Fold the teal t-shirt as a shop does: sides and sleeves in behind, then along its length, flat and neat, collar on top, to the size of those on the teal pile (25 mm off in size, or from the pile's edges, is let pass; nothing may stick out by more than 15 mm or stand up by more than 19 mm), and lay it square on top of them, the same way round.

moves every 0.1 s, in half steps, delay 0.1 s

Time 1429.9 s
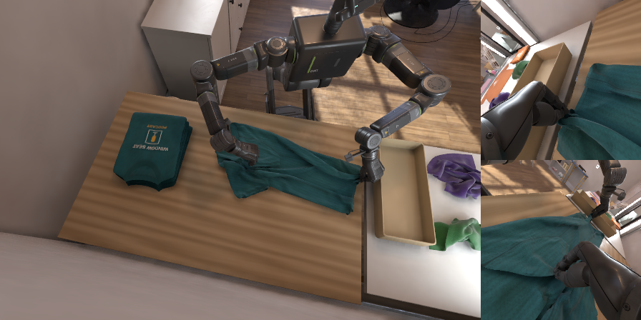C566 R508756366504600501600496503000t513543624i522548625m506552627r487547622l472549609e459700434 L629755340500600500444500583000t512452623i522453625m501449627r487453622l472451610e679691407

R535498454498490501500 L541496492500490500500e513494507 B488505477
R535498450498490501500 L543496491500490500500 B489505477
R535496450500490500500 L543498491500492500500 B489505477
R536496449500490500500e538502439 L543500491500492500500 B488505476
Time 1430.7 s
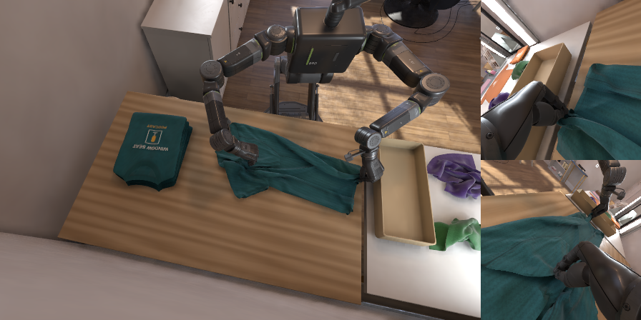C566 R508756367504600500600496503000t513543624i522548625m506552627r487547622l472549609e470703438 L629755340500600499445501583000t512452623i522453625m501449627r487453622l472451610e678691408

R529498457500492500500 L536498492500492500500 B490504480
R528498463500492500500 L535498493500492500500 B491504482
R523496467498492501500 L529496496500494500500 B492504483
R523496470498494501500 L527498495500494500500e506494503 B492503484
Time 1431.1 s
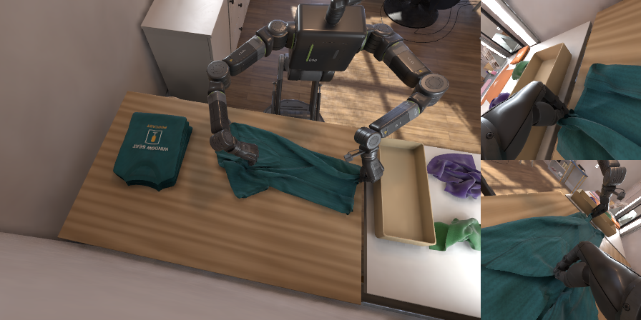C566 R508756367504600501600496503000t513543624i522548625m506552627r487547622l472549609e475704438 L629755340500600500444500583000t512452623i522453625m501449627r487453622l472451610e678691408

R520498474500496500500 L525500496 B493503487
R517498480500496500500 L519496497500496500500 B494503489
R514498484 L517498498500496500500 B496502491
R511496487498498501500 L512500498 B497501493
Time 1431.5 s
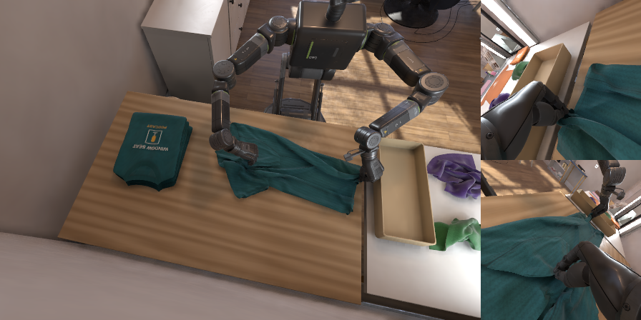C566 R508756367504600501600496503000t513543624i522548625m506552627r487547622l472549609e482704439 L629755340500600500445500583000t512452623i522453625m501449627r487453622l472451610e678691409

R505498493500498500500 L508498498 B498501496
R504498498
R503496501
hold
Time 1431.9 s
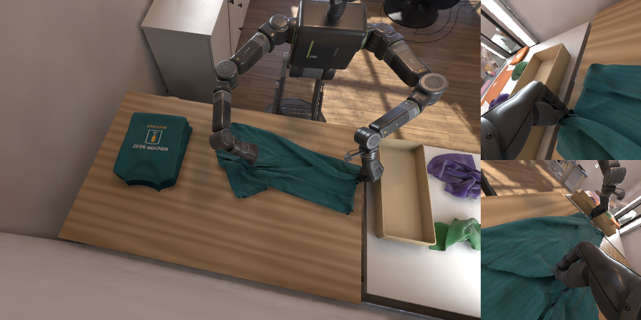C566 R507756367504600501600496502000t513543624i522548625m506552627r487547622l472549609e484704439 L629755340500600500445500584000t512452623i522453625m501449627r487453622l472451610e678691409

hold
hold
R502484508496502502500 L504490507500502500500
R505470513494504501500 L506482511500506500500
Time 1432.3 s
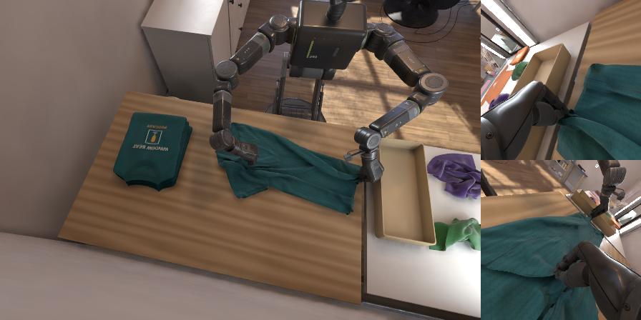C566 R508756367504600501600496502000t513543624i522548625m506552627r487547622l472549609e484704439 L629755340500600500445500584000t512452623i522453625m501449627r487453622l472451610e678691409

R505462518491504500500 L507478512500508500500
R508464519491504500500 L505480513500508500500
R507468517492504502500 L507482512500508500500
R507470517492504502500 L506482511500508500500
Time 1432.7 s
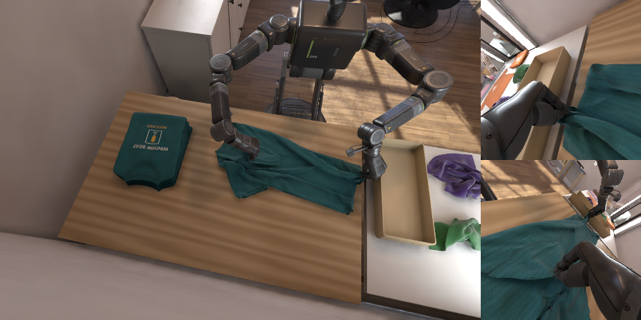C566 R509749370503600494600497500000t513543624i522549625m507552627r487547622l472549609e477702445 L630751343501600500450500587000t512452623i522453625m501449627r487453622l472451610e681689410

R506468520492504502500 L506482511500506500500
R506468520494504501500 L507482512500506500500
R506470520494504501500 L506484515500508500500
R507472521492504502500 L505484513500508500500
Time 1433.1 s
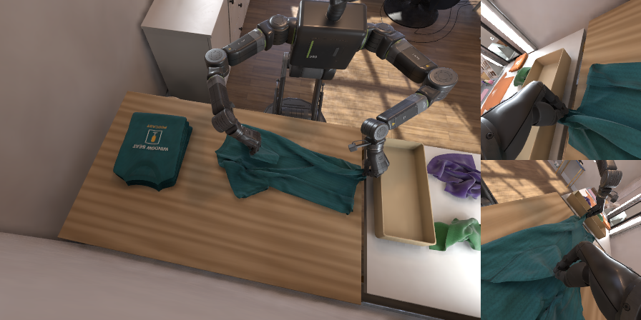C566 R510742373501599489600499497000t513544624i522549625m507552627r487547622l472549609e472700451 L631748345501600500455500589000t512451623i522453625m501449627r487453622l472451610e684687412

R507472521492504502500 L505484513500506500500
R507472521491504500500e483486527 L505484513500506500500
R507474521491504500500 L506486515500506500500
R508474523494504501500 L506486515499506503500
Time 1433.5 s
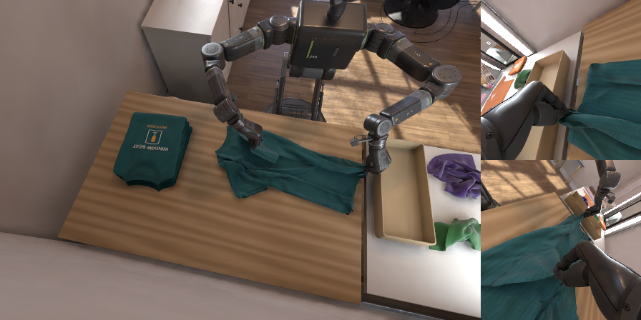C566 R511737377500598483600499494000t513544624i522549625m507553627r487547622l472549609e468698457 L632745347501600500459500591000t512451623i522453625m501449627r487453622l472451610e687686413

R509474525494504501500 L504486516501506502500
R509474525491504500500 L506486515500506500500
R509474525491504500500 L506486515500506500500
R508476528494504501500 L504486516500506500500
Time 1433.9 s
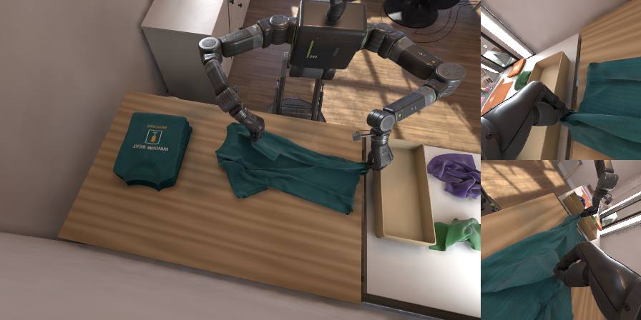C566 R512732382498597477600500491000t513544624i522549625m507553627r487547622l472549609e465696463 L633742350500600500463500593000t512451623i522453625m501449627r487453622l472451610e691685415

R508476528494504501500 L504486516500506500500
R510478527491504500500 L507488517500506500500e512490510
R510480528491504500500 L505488518500508500500
R509480529493504499500 L505490518500506500500
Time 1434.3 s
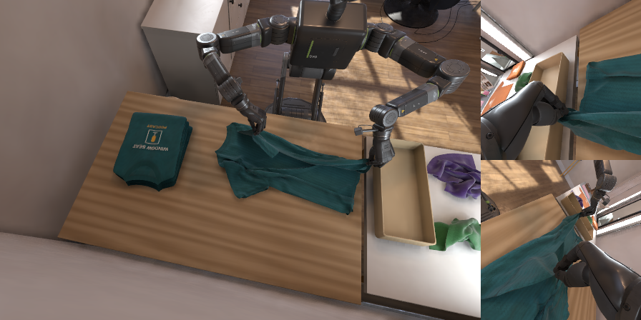C566 R514727387497596472599500488000t513544624i522549625m507553627r487547622l472549609e462695469 L633740354500600500468500595000t512450622i522453624m501449627r487453622l472451610e694683418

R508482528494504501500 L505490518500506500500
R510486527492504502500 L505490518500506500500
R510488527494502501500 L505492518500506500500
R508488528496502500500 L507494517500506500500
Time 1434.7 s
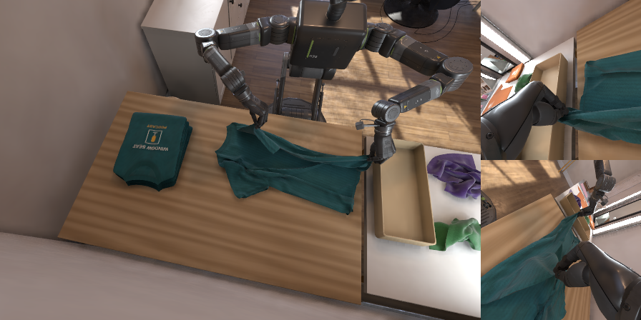C566 R515725393495594467599500485000t513544624i522549625m507553627r487547622l472549609e460695476 L634738357500600500472500596000t512450622i522453624m501449627r487453622l472451610e696683420

R508488528496502500500 L505492518500506500500
R508490528496502500500 L505492518500506500500
R508490528496502500500 L505494518500506500500
R508490528496504500500 L505494518500508500500
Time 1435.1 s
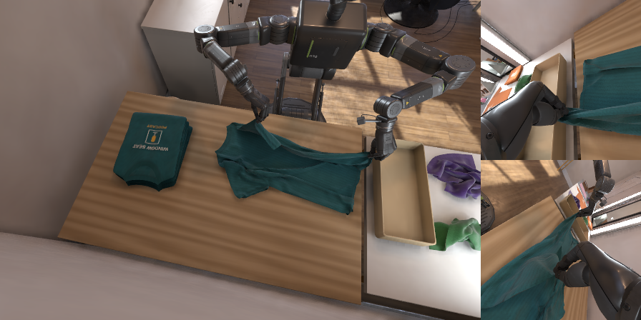C566 R517723398495593464599499484000t513544624i522549625m507553627r487547622l472549609e459695481 L635737361500600500476500597000t512450622i522453624m501449627r487453622l472451610e699683422

R508490528 L505492518500508500500
R508492528496502502500 L505494518500506500500
R509492529496502502500 L503494519500506500500
R509494529496502500500 L504496520500506500500
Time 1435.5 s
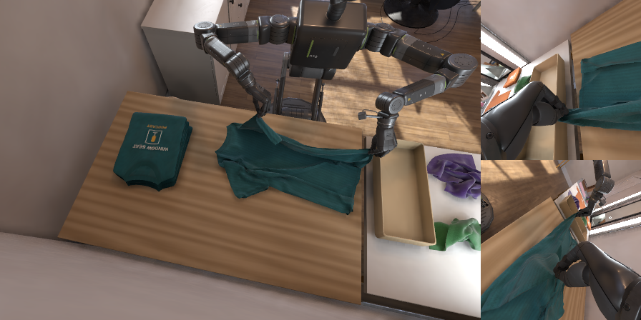C566 R518721404493592461598500482000t513544624i522549625m507553627r487547622l472549609e458695486 L636736364501600500481500598000t512450622i522453624m501449627r487453622l472451610e702683424

R508496528496502500500 L504496520500506500500
R507496526 L505496518500506500500
R505496518498502501500 L504496512
hold
